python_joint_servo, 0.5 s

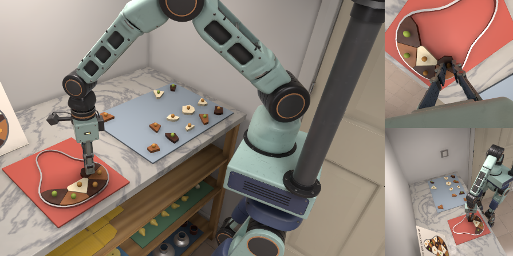R joints -33 45 -13 98 15 39 -37, 509 204 40, 0 0 -100, 75 -66 0, 21. Torso joints 425. Base. Camera -31 780 719, 29 -77 -56, -90 -42 10
arm.servo_j([-0.575, 0.785, -0.231, 1.702, 0.258, 0.680, -0.637])
arm.gripper.move(0.021)
torso.move(0.425)
base.move(0.000, 0.000, 0.000)

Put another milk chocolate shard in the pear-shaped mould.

arm.servo_j([-0.559, 0.723, -0.243, 1.700, 0.238, 0.742, -0.645])
